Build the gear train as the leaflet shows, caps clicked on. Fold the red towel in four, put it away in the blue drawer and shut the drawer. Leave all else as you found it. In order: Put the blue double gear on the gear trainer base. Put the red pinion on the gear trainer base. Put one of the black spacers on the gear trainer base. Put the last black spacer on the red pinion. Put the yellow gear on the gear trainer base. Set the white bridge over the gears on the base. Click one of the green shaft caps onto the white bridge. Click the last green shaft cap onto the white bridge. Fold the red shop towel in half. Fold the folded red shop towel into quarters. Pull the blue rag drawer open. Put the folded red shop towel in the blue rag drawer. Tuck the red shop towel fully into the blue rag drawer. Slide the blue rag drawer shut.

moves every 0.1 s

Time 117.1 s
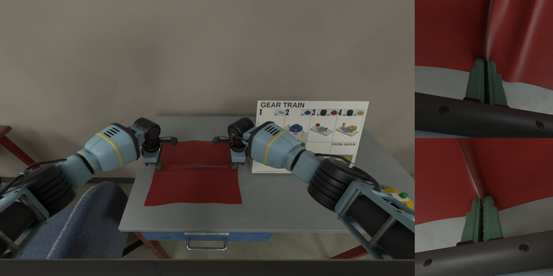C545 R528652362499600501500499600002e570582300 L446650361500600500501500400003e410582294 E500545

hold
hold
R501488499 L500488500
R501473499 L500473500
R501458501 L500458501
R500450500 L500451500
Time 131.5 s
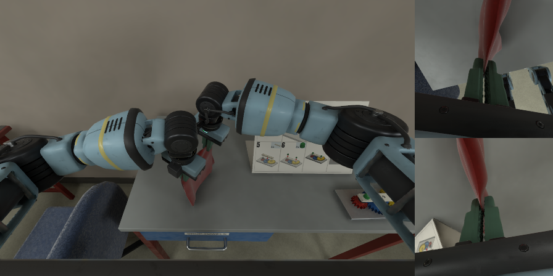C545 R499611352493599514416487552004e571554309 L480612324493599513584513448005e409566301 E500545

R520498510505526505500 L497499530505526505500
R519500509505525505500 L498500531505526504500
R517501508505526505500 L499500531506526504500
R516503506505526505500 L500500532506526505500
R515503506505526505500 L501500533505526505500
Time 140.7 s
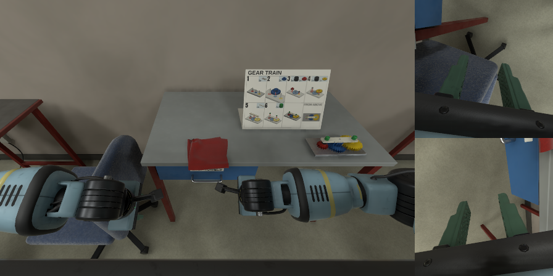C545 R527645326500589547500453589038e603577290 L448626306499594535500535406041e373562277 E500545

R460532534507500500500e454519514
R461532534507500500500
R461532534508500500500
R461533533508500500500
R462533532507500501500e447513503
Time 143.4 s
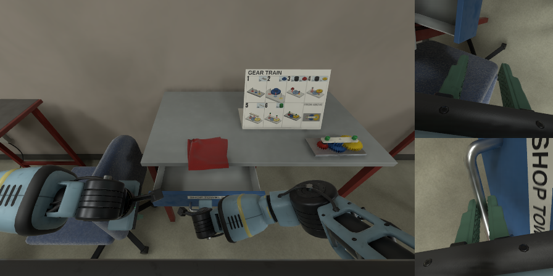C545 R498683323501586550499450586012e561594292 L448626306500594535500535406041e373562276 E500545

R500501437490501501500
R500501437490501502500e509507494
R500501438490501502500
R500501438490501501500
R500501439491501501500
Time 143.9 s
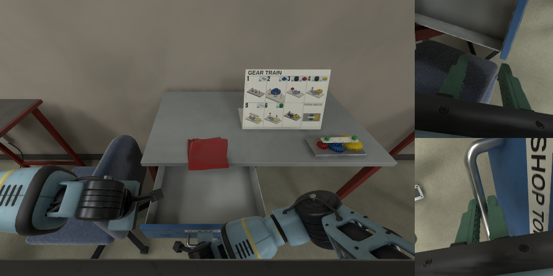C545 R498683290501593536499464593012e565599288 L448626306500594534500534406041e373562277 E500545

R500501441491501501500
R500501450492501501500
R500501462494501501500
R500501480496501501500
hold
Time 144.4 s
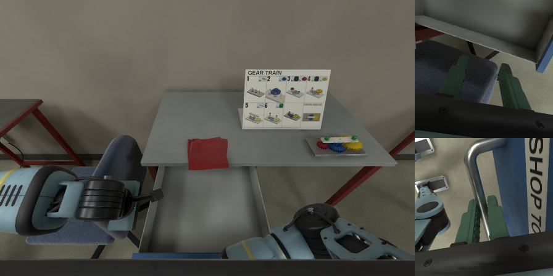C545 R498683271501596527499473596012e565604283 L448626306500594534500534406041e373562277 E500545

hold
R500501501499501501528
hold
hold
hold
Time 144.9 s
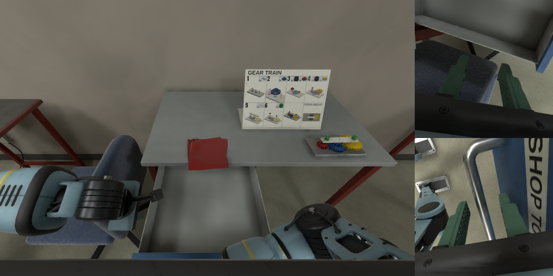C545 R498684271500597526500474597040e565604283 L448626306500594535500535406041e373562277 E500545

hold
hold
R500497500 L501500501
R500486498498500500500 L504501505501500500500
R500471496496500500500 L507501510502500500504
R500456495494500500500 L511502515503500500500
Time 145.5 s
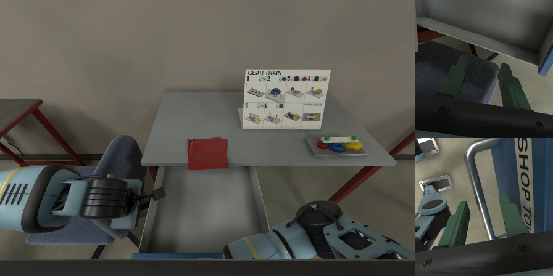C545 R498677270500597523500477597040e566602285 L450627308499593536500536407042e375563278 E500545

R501447495493500500500e505481518 L514503519504500500506
R502442498492500500500 L517504523504500500500
R503445506494500500505 L518504526504500500504
R508461528501500499500 L519503527505500500500
R512478549507500499509 L520503527506500500504
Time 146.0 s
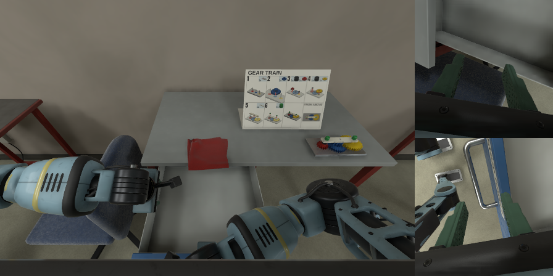C545 R500650274500599515500485599045e571591294 L458628321499590543500543410052e384566286 E500545

R514487560510500500500 L520504527506500500500
R514489562511500500505 L520504528505500500503e521503513
R515489562512500500500 L520504527505500499500e521502513
R514489561512500500504 L520503527506500499504
R515490562512500500500 L519505526505500500500
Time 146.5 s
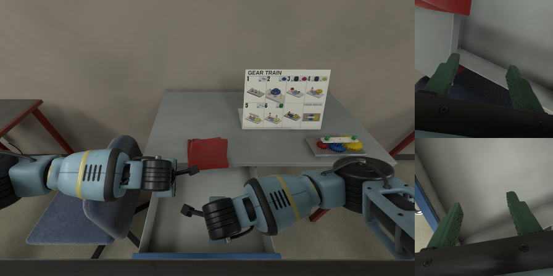C545 R507644303500595532500468595058e582578299 L468630334500586551501551414063e395569294 E500545

R514488563512500500505 L520502528506500500504
R514489562512500500500 L520503527505500500500
R514490560511500500504 L518504525505500500500
R514489559511500500500e507485503 L516503522505500500500
R513489556511500500500e505486503 L513502519504500500503
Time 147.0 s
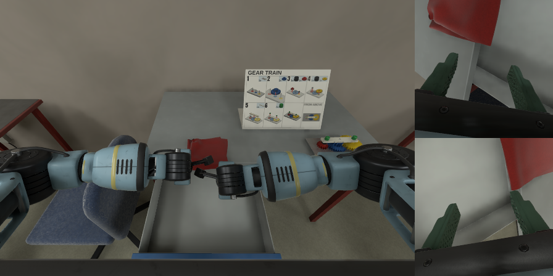C545 R515638340500585553500447585067e587570301 L479632350499581559501559419067e407572298 E500545

R511491546509499500500 L510501515503500500500
R508494533507499500500 L508502510
R504496518504500500500 L505500505
R501499505501500500503 L501500502501500500500
R499500499500500500500
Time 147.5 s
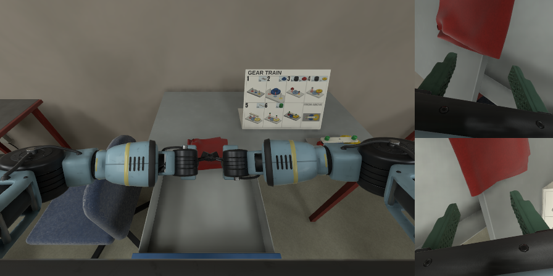C545 R518635355499579562499438579071e588567302 L482633355499579561501561421070e411572300 E500545

hold
hold
hold
R499511509500500500507 L499511508500500499508
R499523518500500500513 L499523517500501499514
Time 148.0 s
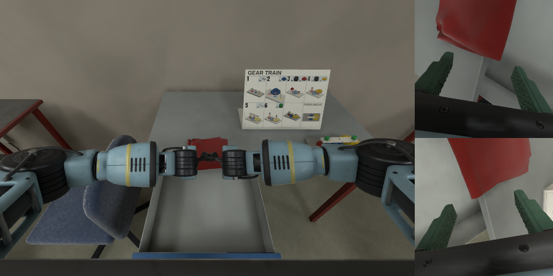C545 R518638358500579562499438579083e587568302 L482636357500579562501562421083e412573300 E500545

R499531523 L499532523
R499531525 L499532525e516510500
R499526521 L499527521
R499519515 L499519515
R500510508 L500510507
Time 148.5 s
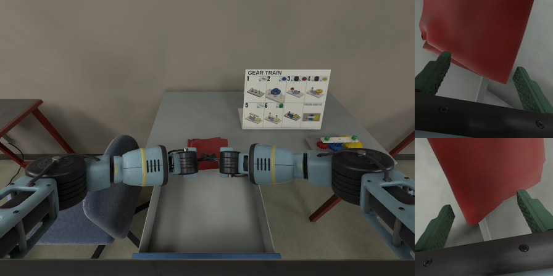C545 R518651368500579562499438579083e579575301 L482650368500579561501561421084e419579299 E500545

L500503502
R500500500
R500500500500500501460 L500500500500500500460
R500500500500500501460 L500500500500500500460
R500500500500500500460 L500500500500500500460
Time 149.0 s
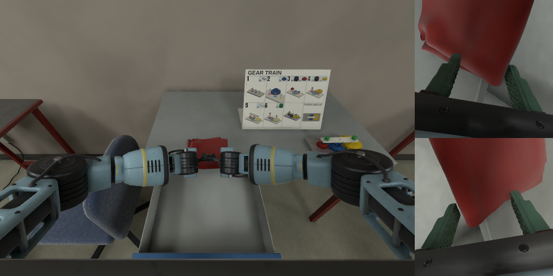C545 R518652368499579562500438579061e579576301 L482650368500579562501562421052e420579299 E500545

R500499500500500500460 L500500500500500500460
R500499500500500500460 L500500500500500500460
R500500500500500500461 L500500500500500500490
L500500500500500500492
L500500500500500500495
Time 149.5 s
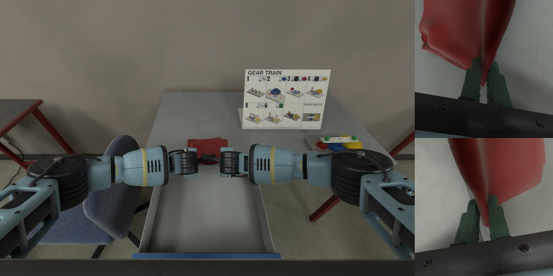C545 R518652368499579562499438579013e579576301 L482650368500579562501562421007e419579299 E500545

L500500500500500500495
L499500502
hold
R500500501
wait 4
R499501501
hold
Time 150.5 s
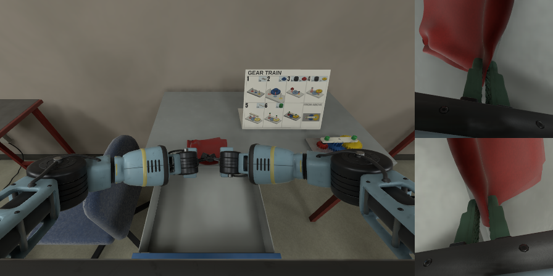C545 R517652369499579562499438579013e578576301 L482650367500579561501561421006e419579299 E500545

R500501501
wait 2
R500494501498500500500 L499494503499500500500
R500486502495500500500 L499486505496500500500
R500476505488500500500 L499476507489499500500
R501471506482500499500 L500470507483499500500
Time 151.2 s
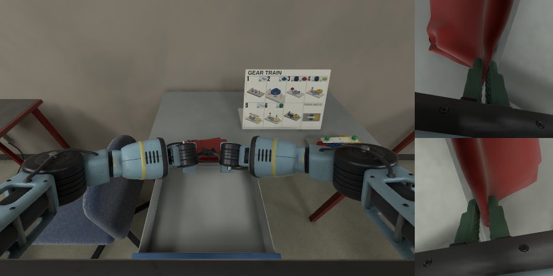C545 R518648369499582557499443582013e579571303 L482646368500582557501557418006e419575301 E500545

R500465504479500499500 L500464506479500500500
R500462499478500500500 L500462501477500500500
R500453490478500500500 L500453491478500500500
R500447481479500500500 L502447482480500500500e504470509
R499453479483500500500 L501453481483500500500e502474506
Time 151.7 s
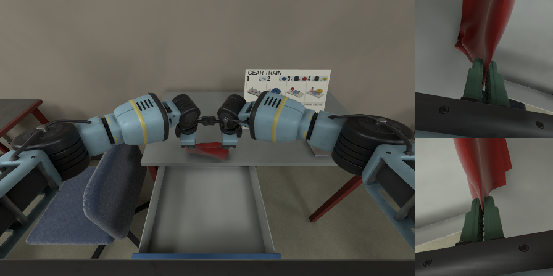C545 R518623366500598519499481598004e576556307 L482621366501598519501519402006e423560306 E500545

R500466482487500500500 L500467484487500500500e503482504
R500482490493500500500 L500483491493500500500
R500494497497500500500
hold
hold
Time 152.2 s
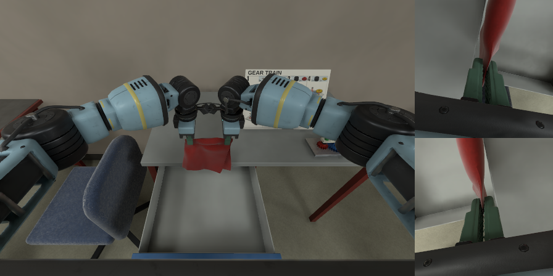C545 R517613362499600507499493600004e576552308 L482612362501600507500507400006e424555307 E500545

hold
hold
hold
hold
hold
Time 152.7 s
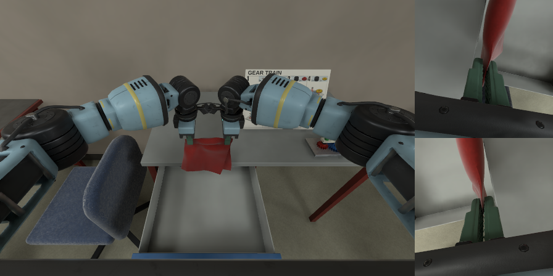C545 R517613362499600507499493600004e576552308 L482612362501600507501507400006e424555307 E500545

hold
hold
hold
hold
hold
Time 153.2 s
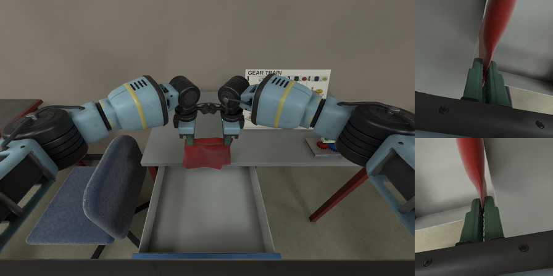C545 R517613362499600507499493600004e576552308 L482612362501600507501507400006e424555307 E500545

hold
hold
hold
hold
hold
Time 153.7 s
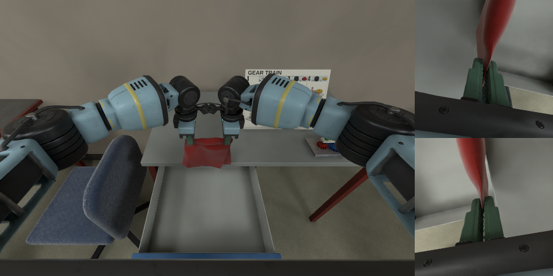C545 R517614362499600507499493600004e576552308 L482612362501600507501507400006e424555307 E500545

hold
hold
hold
hold
hold
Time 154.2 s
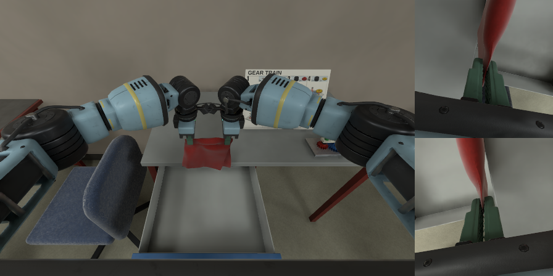C545 R517613362499600507499493600004e576552308 L482612362501600507501507400006e424555307 E500545

hold
hold
hold
hold
hold
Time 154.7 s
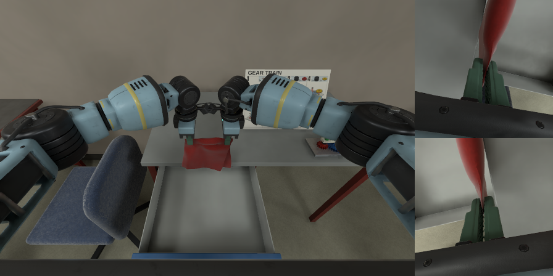C545 R517613362499600507499493600004e576552308 L482612362501600507501507400006e424555307 E500545

hold
hold
hold
hold
hold
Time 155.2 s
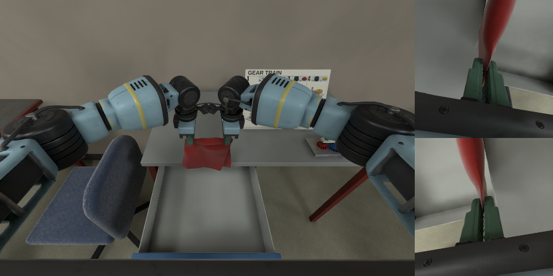C545 R517613362499600507499493600004e576552308 L482612362501600507501507400006e424555307 E500545

hold
R500516500 L499516500
R500534500501500500500 L499534500501500500500
R500551500504500500500 L500551499503500500500
R500558501507500500500 L500558500507500500500
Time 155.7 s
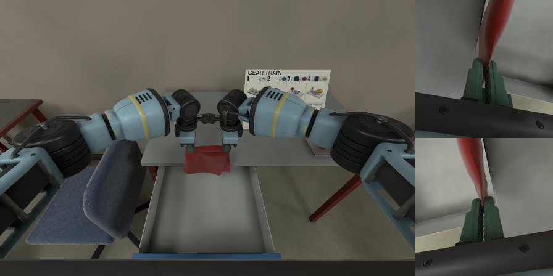C545 R518626362500600510499490600004e575559307 L482625362501600509501509400006e425562306 E500545

R500563499509500500500 L500563497510500500500
R500560495510500500500 L500560493511500500500e497528490
R500545481508500500500 L500544480507500500500
R500529467 L501528467503500500500
R500518459 L500518459
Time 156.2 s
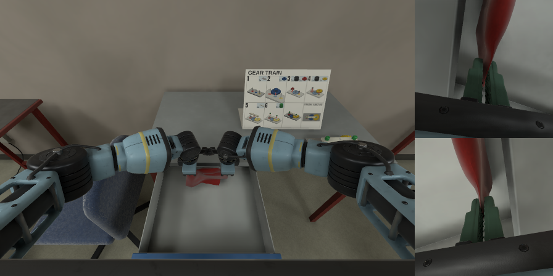C545 R518653354500597523499477597004e577572303 L482652354500597523501523403006e421576301 E500545

R501514456 L500514455499500500500
R501514457498500500500e514506494 L499514457498500500500
R500516458 L500516458498500500500
R500520460498500500500 L500520460497500500500e492511492
R500523462497500500500 L500523462497500500500e495512492
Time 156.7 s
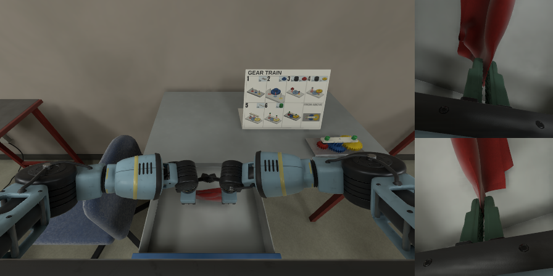C545 R518661333499598521499479598004e584577299 L482659333500598521501521402006e414582296 E500545

R500527465497500500500 L500527464497500500500e498515490
R500530467497500500500 L500530467497500500500
R500533469496500500500 L500533470497500500500
R500534472 L500533471497500500500
R500525474498500500500 L500524473
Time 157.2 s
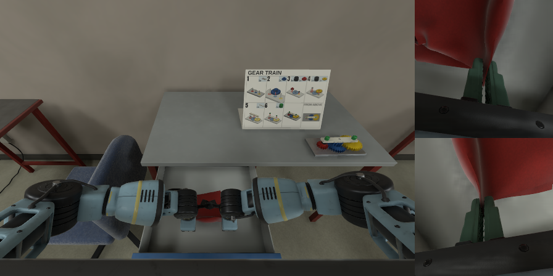C545 R518679314500599515499485599004e584587294 L482677314500599515501515401006e414591290 E500545

R500514475 L500514476499500500500
R500506485 L500506485
L500502494
hold
hold
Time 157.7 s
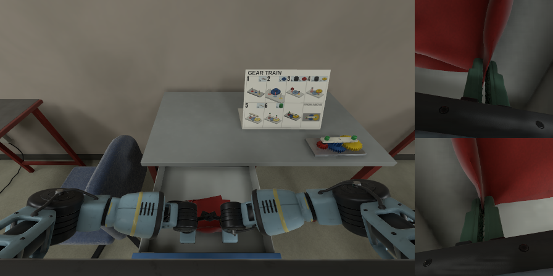C545 R518682307500599514499486599004e584590291 L482681307500599514501514401006e414594287 E500545

R500500499
hold
L500500500
R500501500500500500540 L500500500500500500539
R500501500500500500540
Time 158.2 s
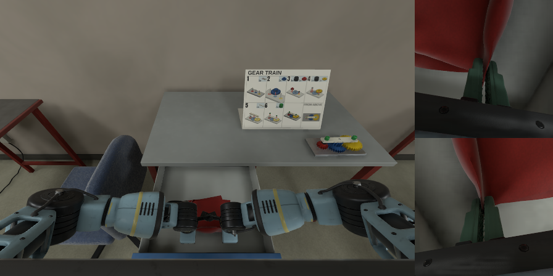C545 R518682307500599514499486599009e584590291 L482681307500599514501514401009e414594287 E500545

R500500500500500500536
hold
hold
hold
R500496500 L500498500
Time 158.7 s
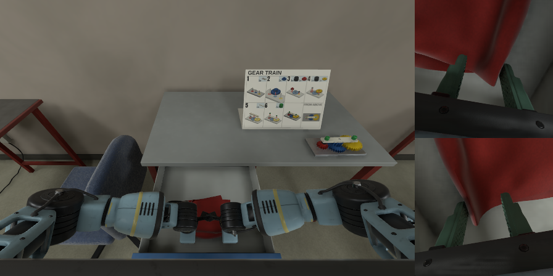C545 R518682307500599514499486599045e584590291 L482681307500599514501514401045e414594287 E500545

R500482499499500500500 L498490500
R500465499 L496480499499500500500
R500449499e513474512 L494470499498500500500e487484508
R498443493499501500500e511472513 L492464498497500500500e485480509
R492447481 L491460498497500500500
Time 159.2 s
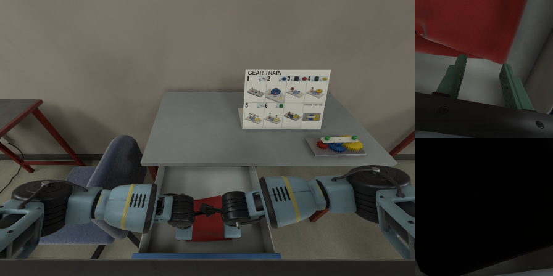C545 R518662306499599513500487599045e589580296 L480669306500599512501512401045e408588290 E500545

R484459466498500499497 L490458498497500500500
R477478453498500499500 L486459500
R472493446 L481460502498500500500
R469499442 L477463503497501500500
R471503446 L474466505497501500500
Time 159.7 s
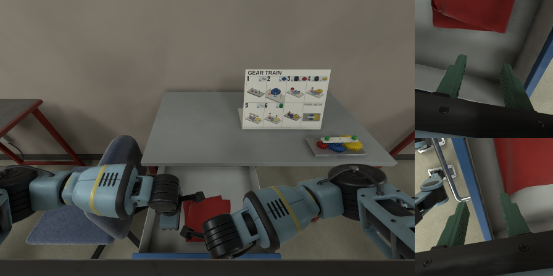C545 R505651281500599512500488599042e577585297 L471647306501600508500508400045e396576291 E500545

R477516458501501500500 L471468506497500500500
R485529474502501500500 L469469506497500501500e473474492
R492538490504500500500 L469469506497500501500e474474491
R497542501506500500500 L470470506497500500500
R500544505506500500500 L471473506497500500500
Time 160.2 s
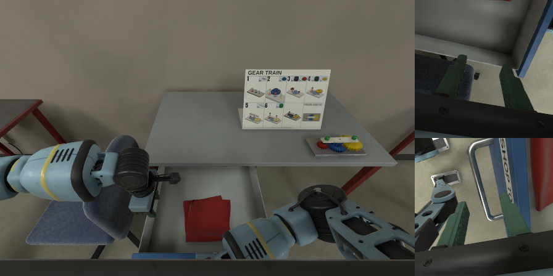C545 R498664269501599516501484599042e566597290 L456631309500600503500503400045e382563285 E500545

R500542506506500501500 L474475506
R500538505505499501500 L481481504498500500500
R500530503504499500460e494508492 L487487502
R500515502503500500460 L493494501
R500504501501500501464
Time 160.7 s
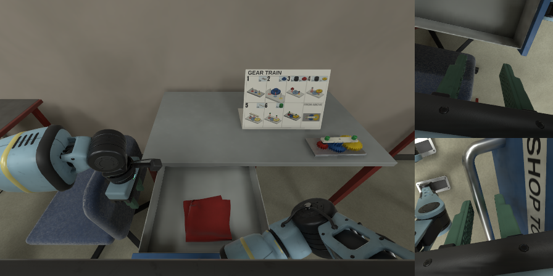C545 R498684271501597526500474597022e563602285 L445621311501600500500500400045e375557280 E500545

hold
hold
R501499501500501500500
hold
hold
L506506503500493501500
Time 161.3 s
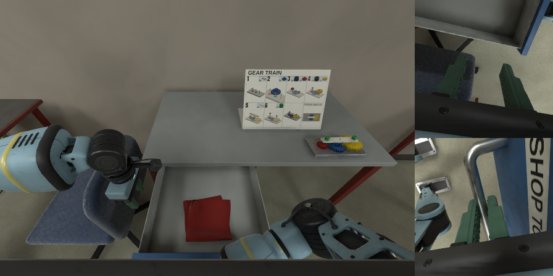C545 R498684271500597526499474597012e563602285 L446621311500600500501500400045e375558281 E500545

L512513506500485501500
L516519509500479500500
L518521511500476500497
L520523511500474500500
L521523511500473500500e521515512
